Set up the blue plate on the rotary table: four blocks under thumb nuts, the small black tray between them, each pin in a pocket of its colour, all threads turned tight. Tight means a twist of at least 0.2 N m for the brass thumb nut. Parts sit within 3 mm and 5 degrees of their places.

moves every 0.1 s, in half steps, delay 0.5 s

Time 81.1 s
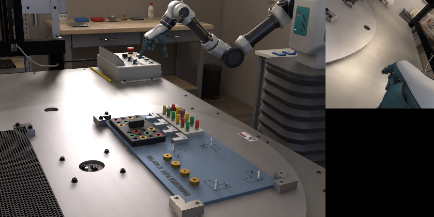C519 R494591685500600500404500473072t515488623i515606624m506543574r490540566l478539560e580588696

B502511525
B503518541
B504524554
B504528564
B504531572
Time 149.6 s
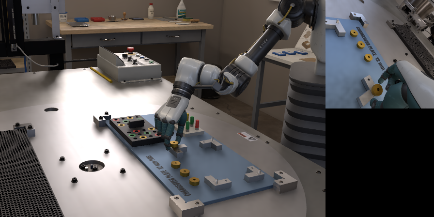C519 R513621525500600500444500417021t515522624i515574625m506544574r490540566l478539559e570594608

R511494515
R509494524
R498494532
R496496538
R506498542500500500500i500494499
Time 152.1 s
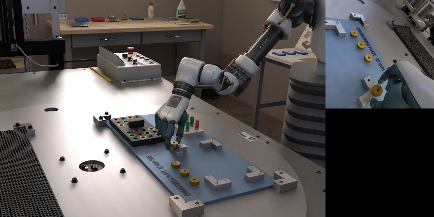C519 R513620524500600500445500417021t515522624i515573626m506544574r490540566l479539559e570594608

R501494530
R496496538
R506498542i500495499
R522498537i500492499
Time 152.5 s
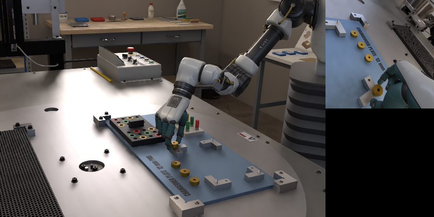C519 R514620525500600500445500417020t515522624i515572626m506544574r490540566l479539559e570594610

R541496522i501491499
R548496498i501491499
R541496472i502493499
R518498459i501498500
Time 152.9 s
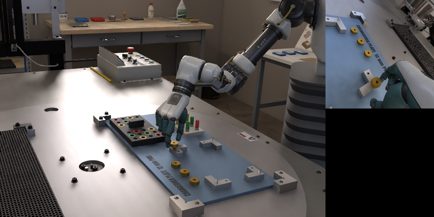C519 R513620531500600500444500417023t515522624i514577626m506544574r490540566l479539559e567594618

R494498458i500502500
R475498473i499504501
R465498488i498507501
R464496496500500502500i498507501
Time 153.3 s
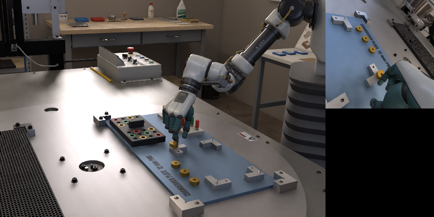C519 R521620532500600500444500417018t515522624i515568625m506543574r490540566l479539559e570597620

R466498494i497508501
R478498493
R494496494i500499500
Ri501498500
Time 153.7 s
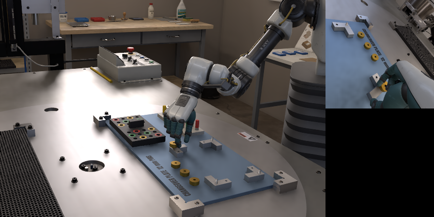C519 R519620526501600500445500417017t515522624i517566625m506544574r490540566l479539559e572596612

hold
Ri500498500
hold
hold
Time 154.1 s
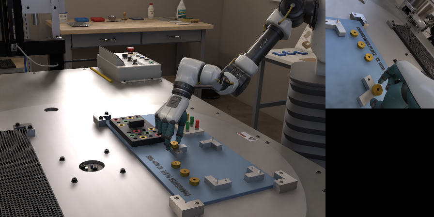C519 R513621525500600500445500417021t515522624i514574626m506544574r490540566l479539559e570594608

R520496497
R538494496
R550494506
R545494522
R521498525
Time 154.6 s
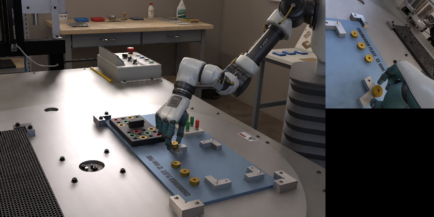C519 R513620524500600500445500417020t515522624i515572626m506544574r490540566l479539559e570594608

R493498518
R476496503
R470496495
R466496500i499502500
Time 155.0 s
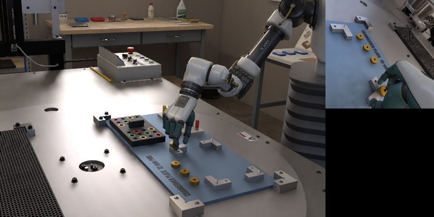C519 R521620525499600500445499417020t515522624i515572626m506544574r490540566l479539559e573597611

R463496514i498505500
R472498533
R486498541i498498499
R492496534i499495499
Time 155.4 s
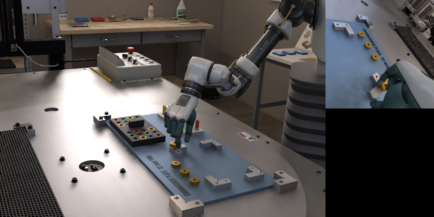C519 R519620526500600500445500416018t515522624i517567625m506544574r490540566l479539559e572596612

R491494518i500494499
R488494489i500497500
R492496468
R506498456
